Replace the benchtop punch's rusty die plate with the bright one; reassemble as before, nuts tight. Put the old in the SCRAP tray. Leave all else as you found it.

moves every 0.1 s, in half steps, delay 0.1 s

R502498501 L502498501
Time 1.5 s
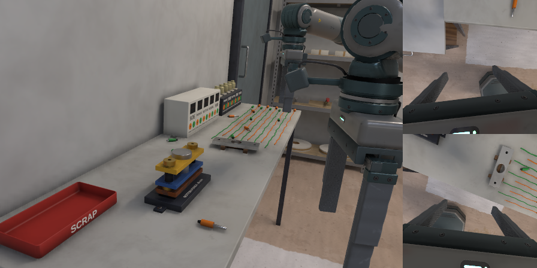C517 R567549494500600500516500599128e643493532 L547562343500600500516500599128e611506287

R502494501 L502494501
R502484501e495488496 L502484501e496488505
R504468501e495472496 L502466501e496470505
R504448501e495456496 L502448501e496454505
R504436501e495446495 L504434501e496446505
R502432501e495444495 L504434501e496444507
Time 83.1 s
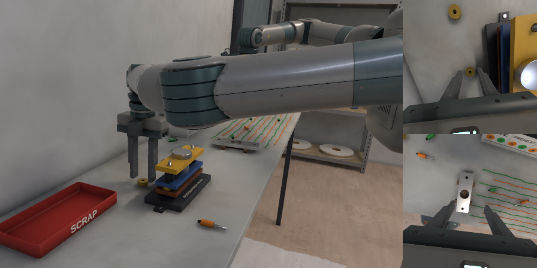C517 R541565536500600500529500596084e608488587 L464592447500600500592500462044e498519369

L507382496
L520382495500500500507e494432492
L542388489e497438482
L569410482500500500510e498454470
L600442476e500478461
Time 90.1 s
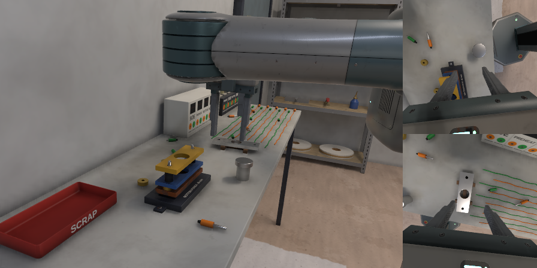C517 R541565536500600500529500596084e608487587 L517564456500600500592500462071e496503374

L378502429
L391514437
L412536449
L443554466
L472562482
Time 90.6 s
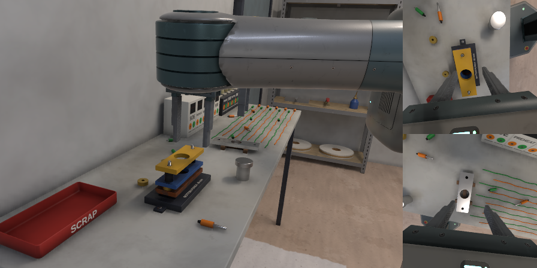C517 R541565536500600500529500596084e608487587 L493567443501600500592499462071e496504358

L489552493
hold
L502512499
hold
hold
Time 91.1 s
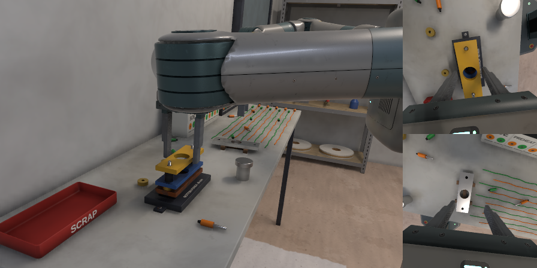C517 R541565536500600500529500596084e608487587 L490576441500600500592500462071e497510356

hold
L501498496500500500460
L501498496500500500460
L501498496500500500460
L501498498500500500490
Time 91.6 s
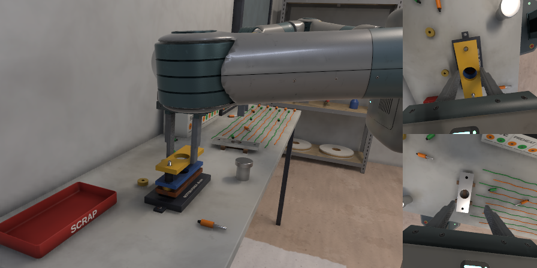C517 R541565536500600500529500596084e608487587 L490576441500600500592500462056e497510356

L501498498500500500490
L501498498500500500490
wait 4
L502490499
L502482499
L501474498
L502464499
L503456497e498470499
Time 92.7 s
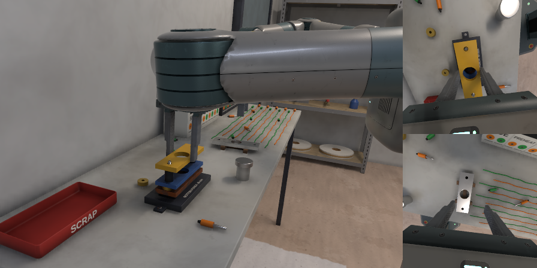C517 R541565536501600500529500596084e608487587 L489574441500600500592500462056e497509356

L502446492
L498442470
L495444443
L492460407
L491476379
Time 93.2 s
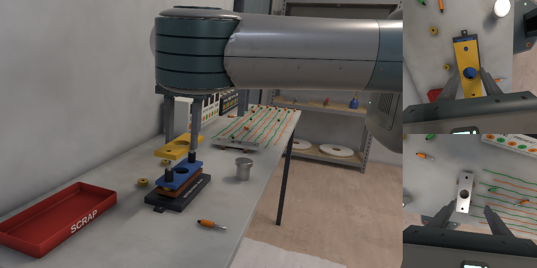C517 R541565536500600500529500596084e608488587 L489565436500600500592500462056e497503353

L489488364
L489494360
L489494360e543498379
L490494361e550496379
L491494359e557494383
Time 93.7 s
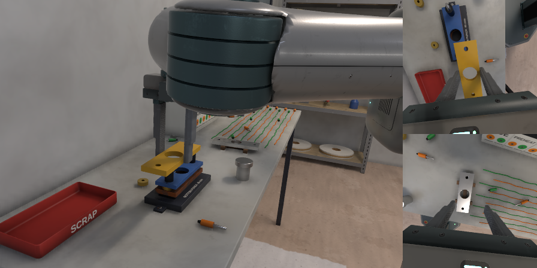C517 R541565536500600500529500596084e608488587 L486564408500600500592500462056e503503328

L489496360
L489510366
L490530379
L494564407
L498592439
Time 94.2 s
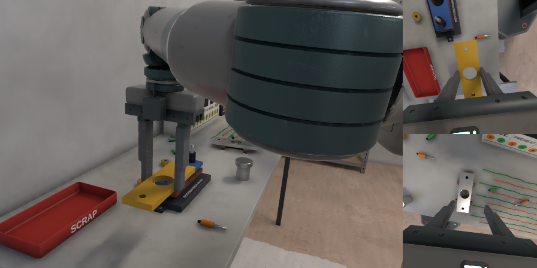C517 R541565536500600500529500596084e609488587 L483567381500600500592500462056e516504305

L500610471e517548484
L501614488e507546498
L501602496e500540508
L502586499
L502562501
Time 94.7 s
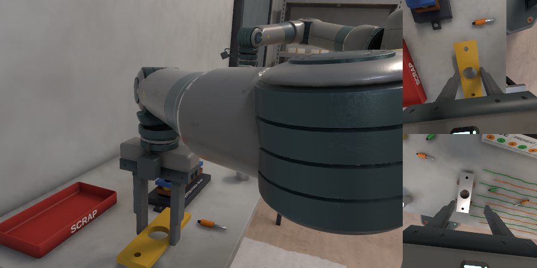C517 R541565536500600500529500596084e608488587 L483590375500600500592500462056e520513299

L504542501
L504520501
hold
L502496501
hold
hold
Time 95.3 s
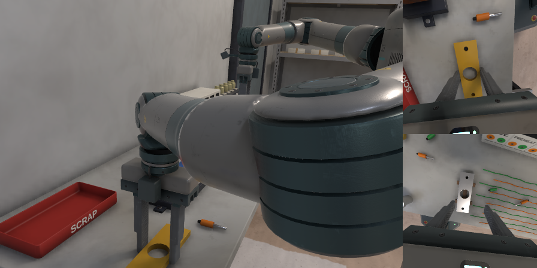C517 R541565536500600500529500596084e608488587 L483598375500600500592500462056e521517300

L502500501500500500516
hold
hold
hold
L502488499
L502464499
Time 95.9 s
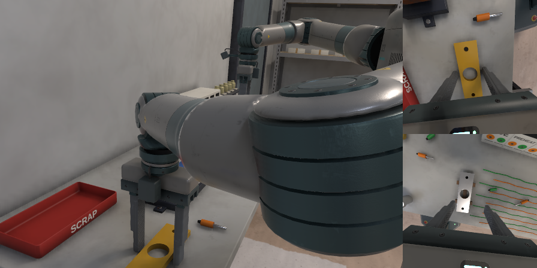C517 R541565536500600500529500596084e608488587 L483598375500600500592500462072e520518300

L501432498
L501404498
L501386502
L504376509e488444507
L507380527500500500496
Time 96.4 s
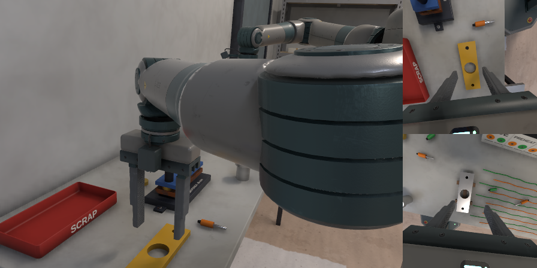C517 R541565536500600500529500596084e608488587 L483582375500600500592500462072e520512299

L512394555
L517420588501500498495
L520454615
L522480632500500500495
L524496639500500500500
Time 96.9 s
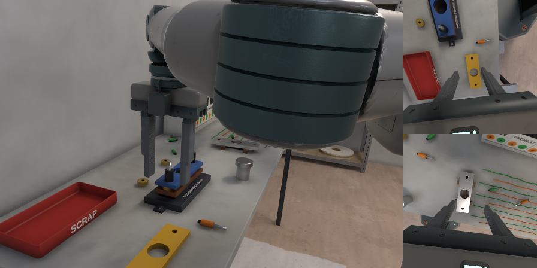C517 R541565536500600500529500596084e608488587 L485564391500600500592500462058e513503308

L524498641500500500495e440496622
L526498642
L526498642500500500495
L526500642
L524500641502500501495
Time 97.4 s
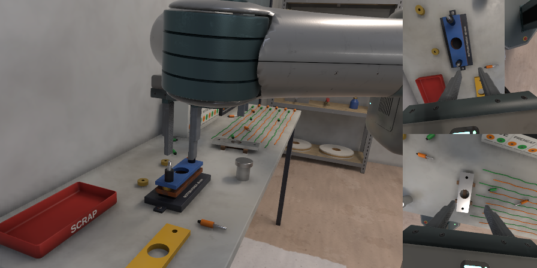C517 R541565536500600500529500596084e608488587 L490564420500600499592499462048e501503334

L524498639
L525500637502500501495
L524506633e490500636
L519526611
L513552574
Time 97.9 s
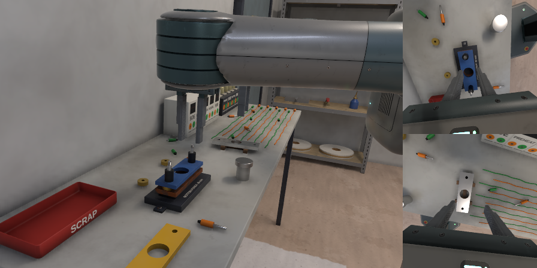C517 R541565536500600500529500596084e608488587 L495565449501600499593499462038e496503362

L508570538
L503572511
L502556501
L502532499
hold
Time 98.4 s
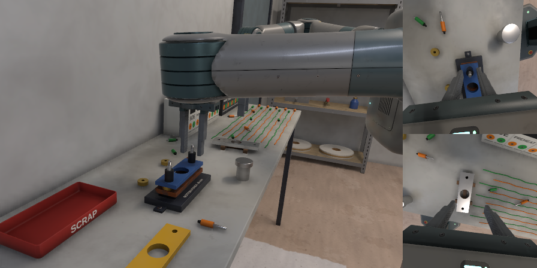C517 R541565536500600500529500596084e608488587 L496578456500600499593499462038e497510372

hold
hold
L501498496500500500462
hold
hold
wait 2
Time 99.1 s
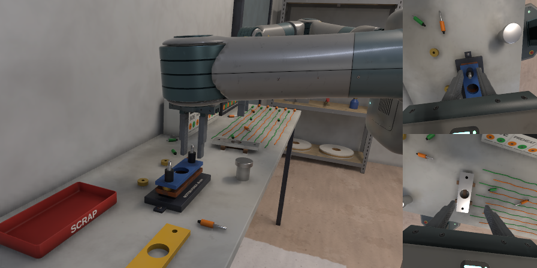C517 R541565536500600500529500596084e608488587 L496579457500600500593499462038e497511372

hold
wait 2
L501480498
L501462498
L502444499
L502436499
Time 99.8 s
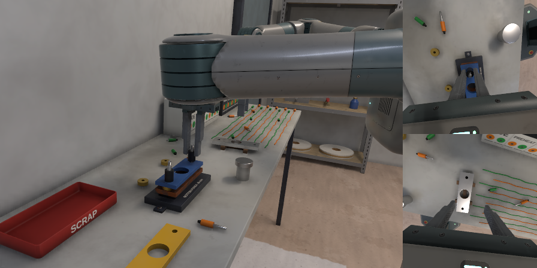C517 R541565536500600500529500596084e608488587 L496577456500600499593499462021e497510372

L502432499
L504432501
L522438512
L542446528e502466532
L570464548e505472557
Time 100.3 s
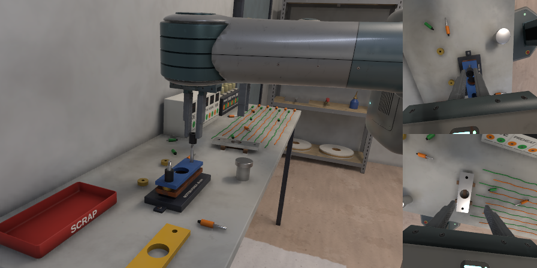C517 R541565536500600500529500596084e608488587 L497564457500600500593500462021e496503373

L587484561
L590520564
L582550558
L558582539
L535600522
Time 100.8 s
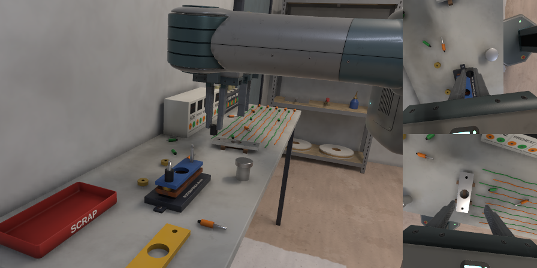C517 R541565536500600500529500596084e608488587 L513563469500600499592500462021e498501386

L516610509
L510610503
L504598499
L502582499
L502560499
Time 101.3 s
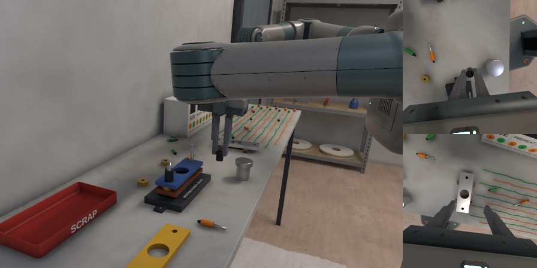C517 R541565536500600500529500596084e608488587 L517585472501600499593499462021e499515389

L503542497
L503522497
L501508498
hold
hold
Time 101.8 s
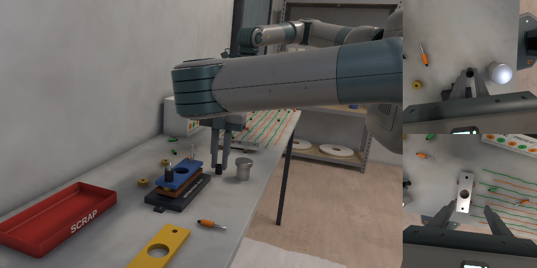C517 R541565536500600500529500596084e608488587 L517594472500600499593499462021e500521389

hold
L501500498502500501517
hold
hold
hold
L503494497
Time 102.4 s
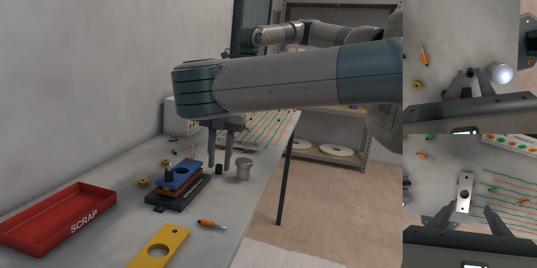C517 R541565536500600500529500596084e608488587 L517594472500600500593500462038e500521389

L502476499
L502452499e496468505
L501422498e494448507
L499400496
L495386488
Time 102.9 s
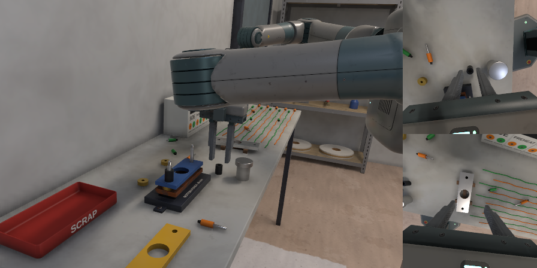C517 R541565536500600500529500596084e608488587 L517586472500600500592500462038e500517389

L485382477
L470400452
L452426427
L435458403
L426480391
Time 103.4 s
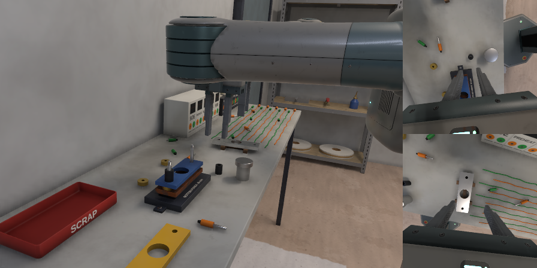C517 R541565536500600500529500596084e608488587 L511566464500600500593500462038e497504382

L423494386
L423498386e501496388
L423500386
L423500388
L424506390
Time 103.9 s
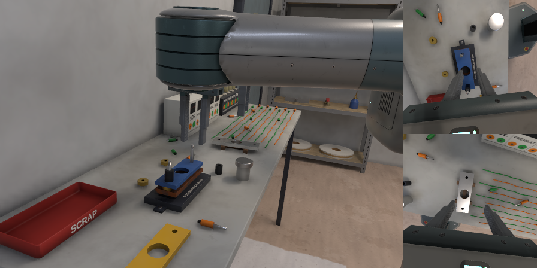C517 R541565536500600500529500596084e608488587 L495564441500600501592500462038e496503358

L432516399
L452542427
L472564457
L488572482
L498564493
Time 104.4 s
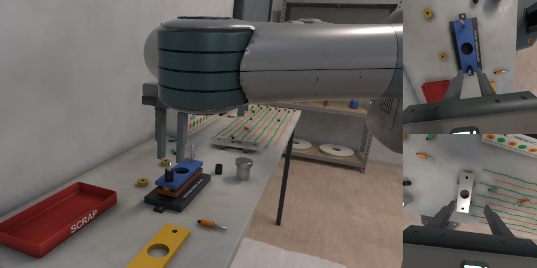C517 R541565536500600500529500596084e608488587 L483572425501600501592500462038e499507342

L501540496
L503520497
hold
L502500499
hold
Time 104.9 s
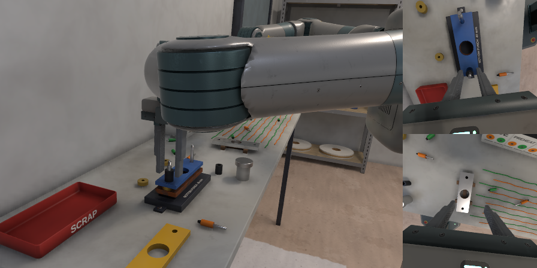C517 R541565536500600500529500596084e608488587 L483579425500600500593500462038e500512341

L501500498500500500462
hold
hold
L502498499
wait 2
L502480499e498482501
L501462498e497474503
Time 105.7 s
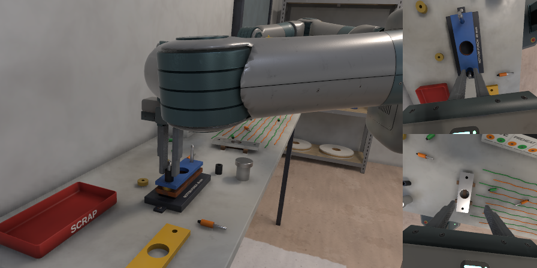C517 R541565536500600500529500596084e608488587 L483579425500600500593500462021e500512341

L501444498
L501436498
L503432497
L500432494
L492438475
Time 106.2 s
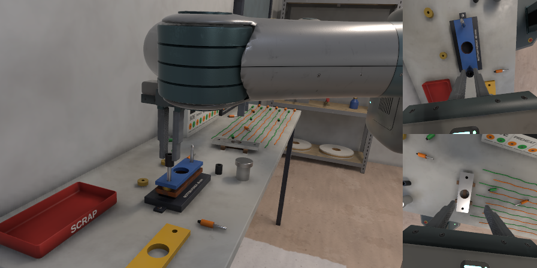C517 R541565536500600500529500596084e608488587 L483568425500600500593500462021e499505341

L481446449
L469464417
L460484396
L459516391e528504421
Re494500498 L463546401e527520431
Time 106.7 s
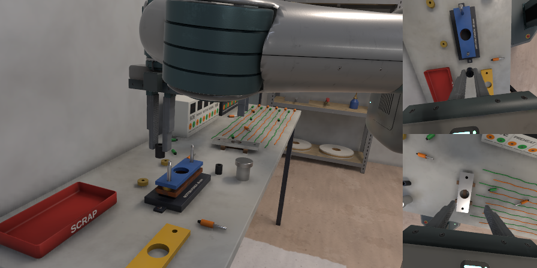C517 R541565536500600500529500596084e608488587 L478560412500600500592500462021e502501332

L473578426
L484598454
L494612478
L498614491
L501602496
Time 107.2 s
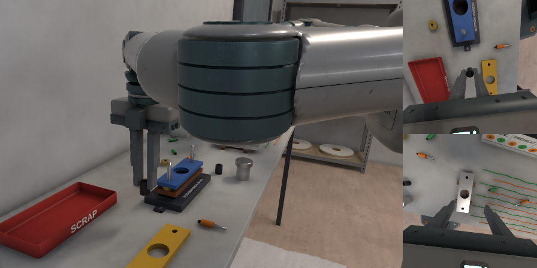C517 R541565536500600500529500596084e608488587 L473577400501600500592500462021e506508322

L502586499
L502562499
L502542499
L502524499
hold
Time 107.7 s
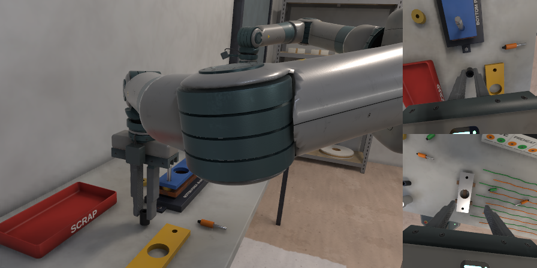C517 R541565536500600500529500596084e608488587 L473593400500600500593500462021e507518322

hold
hold
L501500498500500500517
hold
hold
hold
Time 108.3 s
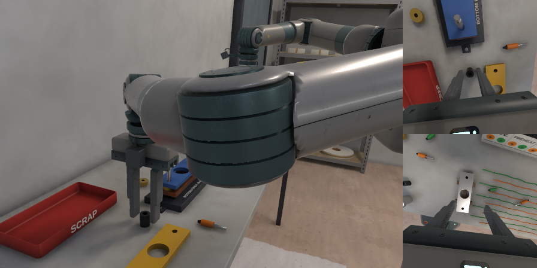C517 R541565536500600500529500596084e608488587 L473594400500600500593500462038e507518322

L502484499
L502462499e495478503
L502430501e493462502
L502400501e491444504
L506382510500500500503
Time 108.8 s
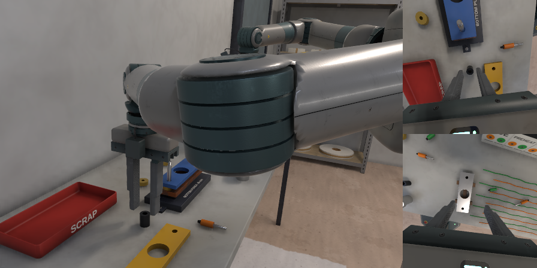C517 R541565536500600500529500596084e608488587 L473587400500600500592500462038e507515322

L511374522
L522390549500500500509
L536422582
L549454611500502500510
L554480627
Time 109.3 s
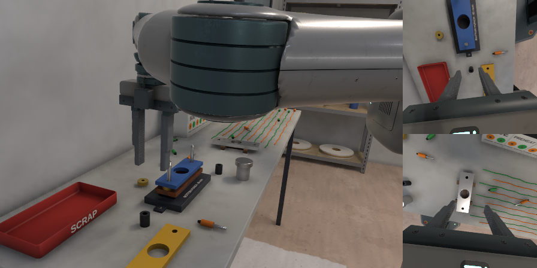C517 R541565536500600500529500596084e608488587 L476566409500600500593500462060e504504326

L557492632500502500509e466492615
L557500634
L551516618500500500503
L540542590
L526568555
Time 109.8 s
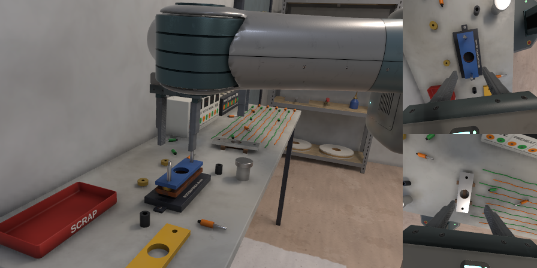C517 R541565536500600500529500596084e608488587 L487566436500600499592500461072e497503349

L513586526
L506588508
L504580499
L502560499
hold
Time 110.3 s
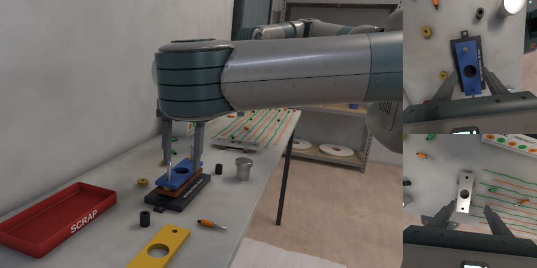C517 R541565536500600500529500596084e608488587 L490582441500600500592500461072e497513356

hold
hold
hold
L501500496500500500460
L501500498500500500460
L501498498500500500460
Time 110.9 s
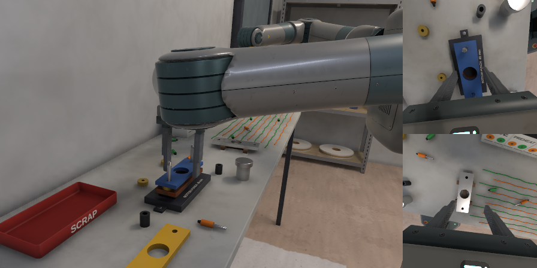C517 R541565536500600500529500596084e608488587 L490585441500600500592500461067e497515356

L501498498500500500490
L501498498500500500490
L501498498500500500490
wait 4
L501490498
L501480498
L501472498
L502464499
L502458499
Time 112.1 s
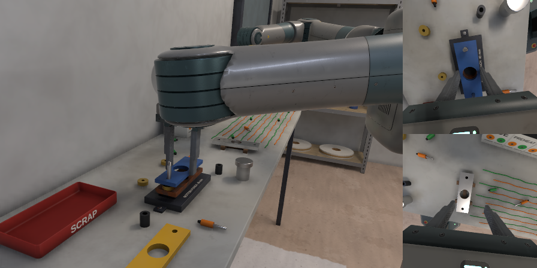C517 R541565536501600500529500596084e608488587 L489583441500600499592500461056e497515356

L502454499
L502446499e497470503
L502444499e497468503
L502436499e497462503
L507434496e498466499
